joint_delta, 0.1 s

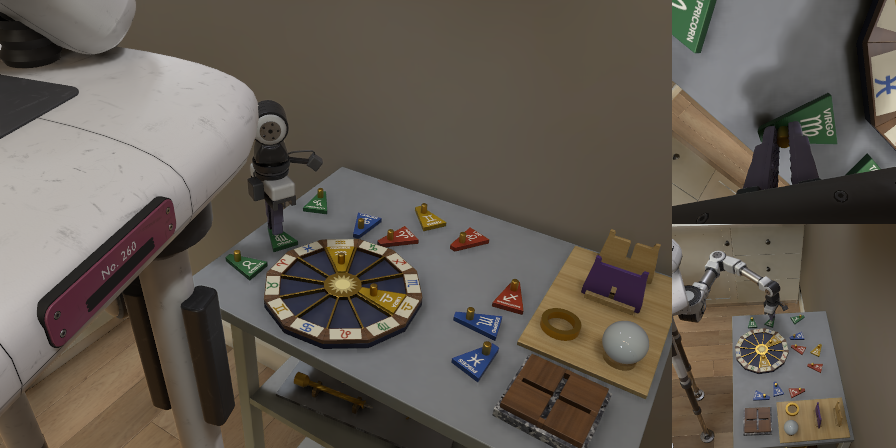R joints -60 92 88 121 87 91 -18, 656 -2 901, 0 0 -100, -67 -74 0, 11. Torso joints 624. Base. Camera -270 -455 1609, 78 27 -57, 34 -94 1

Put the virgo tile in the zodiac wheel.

R500505491499491505500489
